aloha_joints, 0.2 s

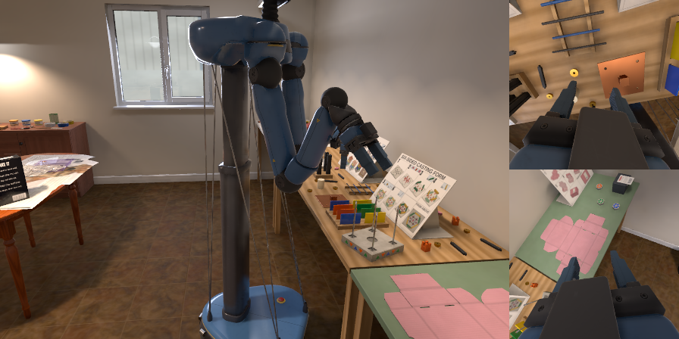R joints 30 15 142 0 -112 0, 462 -436 1258, 61 -35 -71, -50 -87 0, 60. L joints 48 4 107 0 -111 -48, 329 488 976, 0 0 -100, 0 -100 0, 64. Torso joints 815. Base. Camera 413 -1328 1523, -30 90 -31, 95 32 1
[0.832, 0.063, 1.875, 0.005, -1.940, -0.831, 0.68, 0.524, 0.255, 2.487, 0.003, -1.960, 0.004, 0.64, 0.815, 0.000, 0.000, 0.000]

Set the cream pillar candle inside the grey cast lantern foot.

[0.979, 0.025, 1.874, -0.002, -1.902, -0.979, 0.68, 0.524, 0.255, 2.488, 0.003, -1.961, 0.003, 0.64, 0.815, 0.000, 0.000, 0.000]
